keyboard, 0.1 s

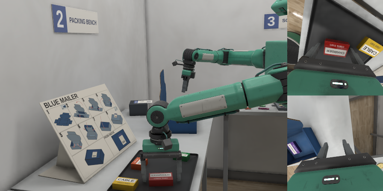R 233 296 1704, -18 98 3, 33 3 95, 50. L 39 427 852, 0 100 0, -100 0 2, 97. Base. Camera 449, -1 19 98, 100 4 0

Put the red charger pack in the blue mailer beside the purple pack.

L> x40
